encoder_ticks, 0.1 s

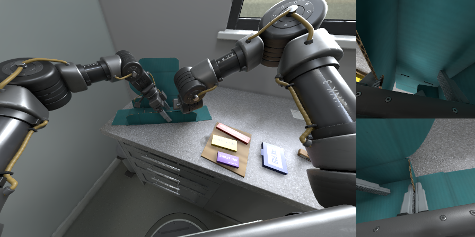R joints 118 8 -122 113 -66 -31 15, 614 -105 43, 74 -3 -67, -4 -100 0, 2. L joints 102 9 -102 71 -57 33 73, 585 -26 24, -12 -50 -86, 99 -3 -12, 95. Torso joints 635. Base. Head -8 44. Camera 127 -11 426, 71 -10 -69, -14 -99 0
3391,2140,661,3328,1294,1697,2224,2,3205,2151,891,2860,1400,2422,2881,95,635,0,0,2048,1956,2550

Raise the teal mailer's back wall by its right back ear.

3385,2144,662,3318,1302,1707,2209,0,3193,2165,895,2902,1417,2354,2888,96,634,0,0,2048,1956,2549
